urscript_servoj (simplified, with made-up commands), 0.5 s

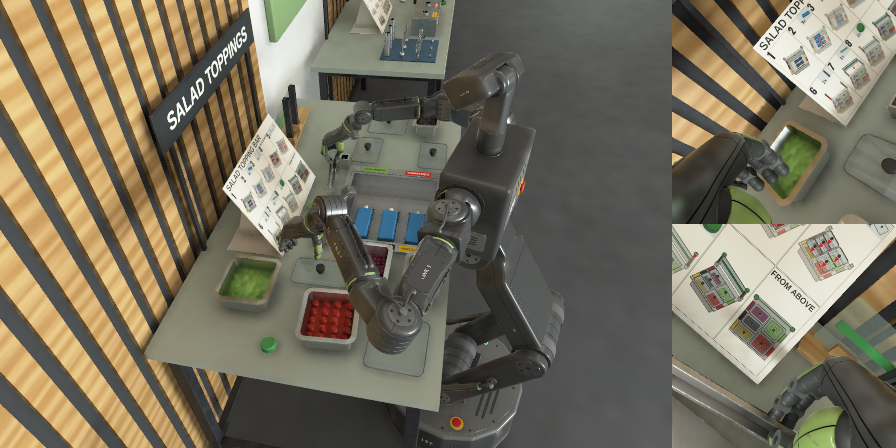R joints 64 47 -69 80 66 -50 11, 613 -252 907, 2 2 -100, 93 37 3, 1, tips 15 41 124, 24 57 125, 6 58 124, -10 40 59, -21 40 53. L joints 83 93 -65 132 83 -72 34, 374 336 1089, 0 0 -100, -99 15 0, 64, tips 15 -7 124, 21 -86 125, 4 -86 125, -13 -86 121, -27 -88 109. Torso joints 449. Base. Camera -157 1073 2019, 37 -63 -68, -88 -46 -5
right: servoj([1.1219, 0.8160, -1.2058, 1.3881, 1.1580, -0.8736, 0.1899])
right: rq_move(252)
right: set_thumb([0.015, 0.041, 0.124])
right: set_index([0.024, 0.057, 0.125])
right: set_middle([0.006, 0.058, 0.124])
right: set_ring([-0.010, 0.040, 0.059])
right: set_little([-0.021, 0.040, 0.053])
left: servoj([1.4404, 1.6222, -1.1259, 2.3117, 1.4417, -1.2511, 0.5866])
left: rq_move(86)
left: set_thumb([0.015, -0.007, 0.124])
left: set_index([0.021, -0.086, 0.125])
left: set_middle([0.004, -0.086, 0.125])
left: set_ring([-0.013, -0.086, 0.121])
left: set_little([-0.027, -0.088, 0.109])
set_torso([0.449])
set_base([0.000, 0.000, 0.0000])

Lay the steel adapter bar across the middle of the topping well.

right: servoj([1.1157, 0.9768, -1.1130, 1.5944, 1.5167, -0.9312, -0.2459])
right: rq_move(255)
right: set_thumb([0.017, 0.055, 0.118])
right: set_index([0.022, 0.049, 0.122])
right: set_middle([0.006, 0.052, 0.122])
right: set_ring([-0.010, 0.042, 0.056])
right: set_little([-0.021, 0.041, 0.051])
left: servoj([1.4397, 1.6207, -1.1264, 2.3101, 1.4407, -1.2510, 0.5865])
left: set_thumb([0.015, -0.008, 0.124])
left: set_middle([0.004, -0.087, 0.125])
set_base([0.000, 0.000, -0.0002])
